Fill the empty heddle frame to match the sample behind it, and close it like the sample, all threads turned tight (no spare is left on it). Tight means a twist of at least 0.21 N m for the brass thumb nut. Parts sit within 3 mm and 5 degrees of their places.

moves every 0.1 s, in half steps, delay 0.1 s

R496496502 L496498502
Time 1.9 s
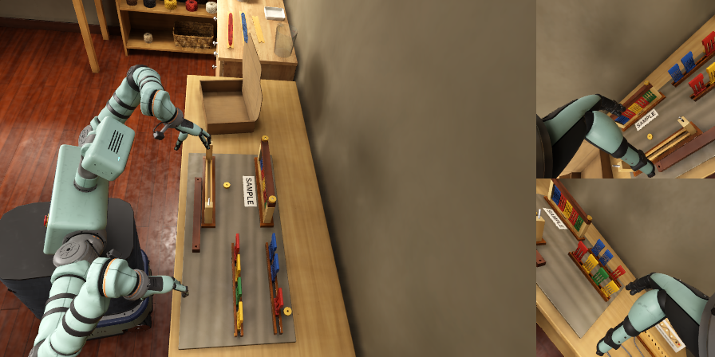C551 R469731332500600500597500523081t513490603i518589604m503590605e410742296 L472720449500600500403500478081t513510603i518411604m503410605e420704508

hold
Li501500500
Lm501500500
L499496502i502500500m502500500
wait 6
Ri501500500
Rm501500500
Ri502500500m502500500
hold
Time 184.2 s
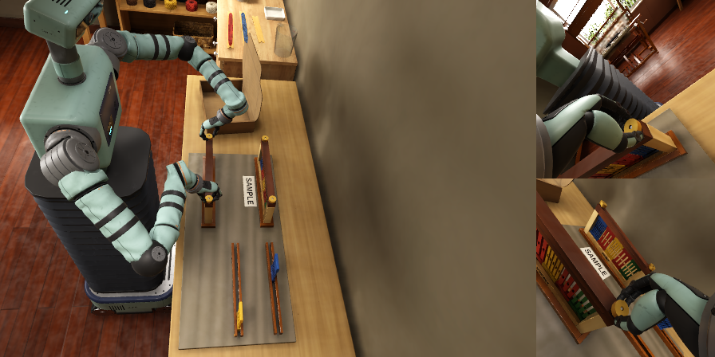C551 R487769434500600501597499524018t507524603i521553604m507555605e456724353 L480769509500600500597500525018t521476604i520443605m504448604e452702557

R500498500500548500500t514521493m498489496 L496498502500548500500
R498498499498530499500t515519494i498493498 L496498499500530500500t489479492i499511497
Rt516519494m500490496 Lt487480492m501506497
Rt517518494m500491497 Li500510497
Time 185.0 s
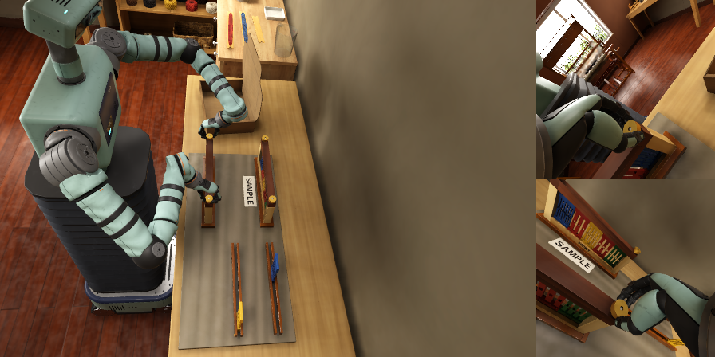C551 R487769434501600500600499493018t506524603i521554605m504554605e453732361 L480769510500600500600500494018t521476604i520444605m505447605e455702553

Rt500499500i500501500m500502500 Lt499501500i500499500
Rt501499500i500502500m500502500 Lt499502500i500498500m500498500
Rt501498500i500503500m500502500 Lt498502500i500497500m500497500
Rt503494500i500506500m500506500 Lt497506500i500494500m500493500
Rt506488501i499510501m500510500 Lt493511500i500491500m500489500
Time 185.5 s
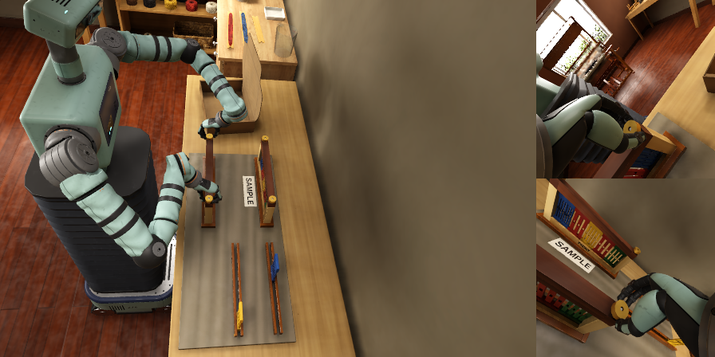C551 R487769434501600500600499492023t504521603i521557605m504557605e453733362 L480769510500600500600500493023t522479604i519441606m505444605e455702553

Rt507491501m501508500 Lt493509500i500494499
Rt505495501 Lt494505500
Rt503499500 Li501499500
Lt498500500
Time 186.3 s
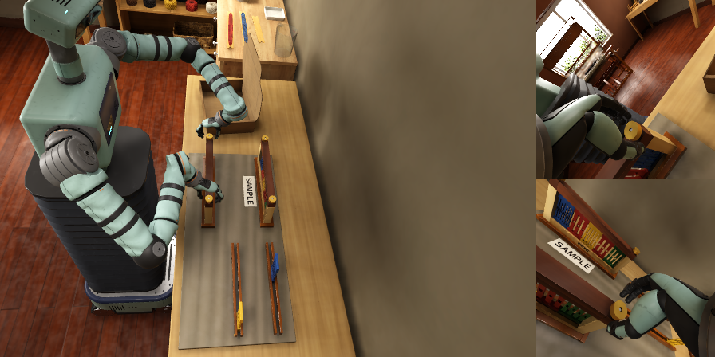C551 R487767434501600500600499492042t512512604i520566606m505567605e454732362 L480767510500600500600500493042t513488604i520433605m505434605e455700554

R493446487e506490495 L485444506
R485446473e501488483 L469442514500500500500
R481446460 L457442520
R480454457 L454450520
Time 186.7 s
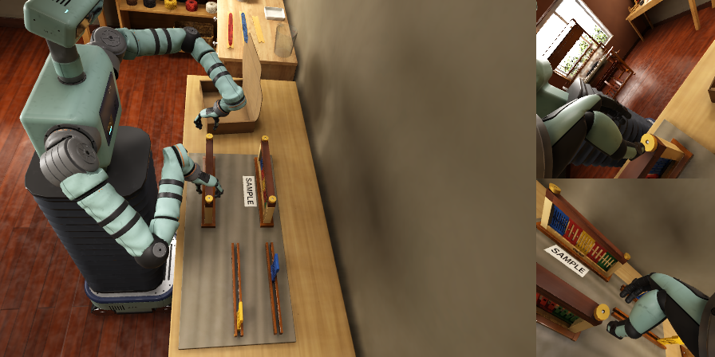C551 R486756431501600501600499492042t512512604i520566606m505567605e455730360 L476755512500600500600500493042t513488604i520433605m505434605e453692558

R481462460 L458460518
R486472469 L469470514
R492482478 L480480510
R496490489 L491488505
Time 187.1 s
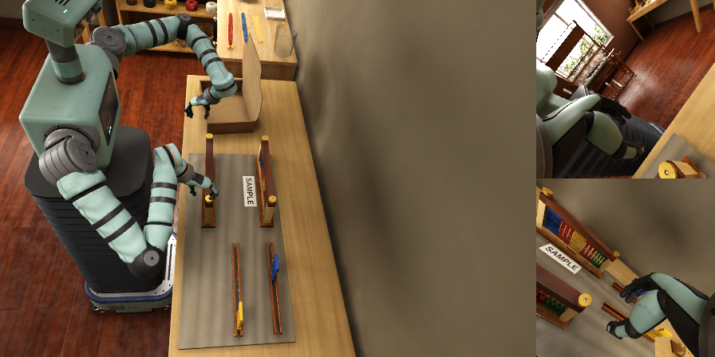C551 R483748423501600501600499492042t512512604i520566606m505567605e453726353 L468747515501600500600499493042t513488604i520433605m505434605e448685565

L496494502
hold
hold
hold
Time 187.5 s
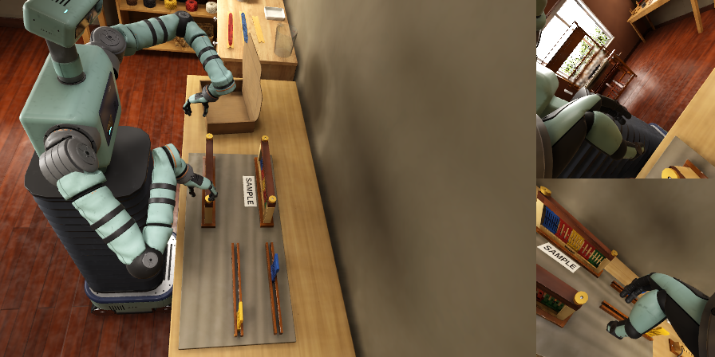C551 R482747421500600500600500492042t512512604i520566606m505567605e453725351 L467745516500600500600500493042t513488604i520433605m505434605e447683566

hold
hold
hold
hold
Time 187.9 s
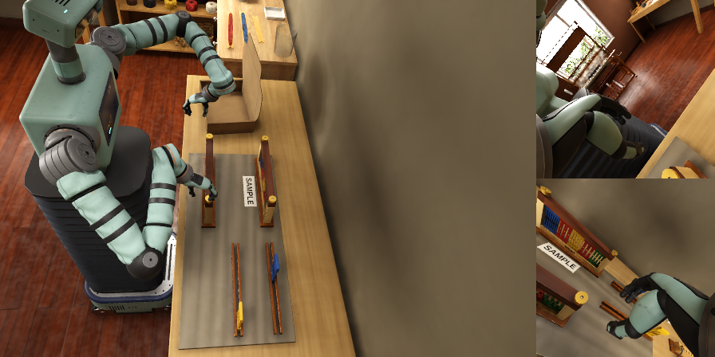C551 R482747421500600500600500492042t512512604i520566606m505567605e453725351 L467745516500600500600500493042t513488604i520433605m505434605e447683566

hold
hold
hold
hold
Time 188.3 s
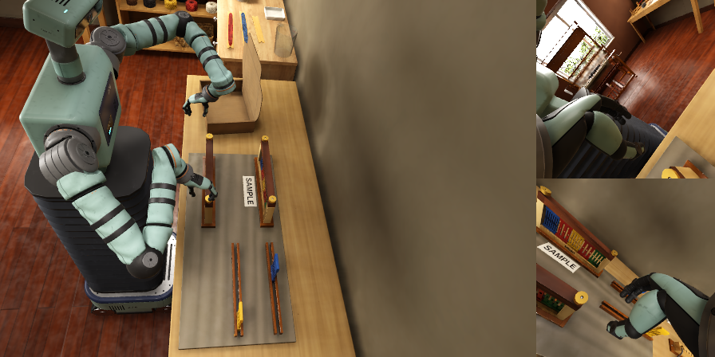C551 R482747421500600500600500492042t512512604i520566606m505567605e453725351 L467745516500600500600500493042t513488604i520433605m505434605e447683566

done
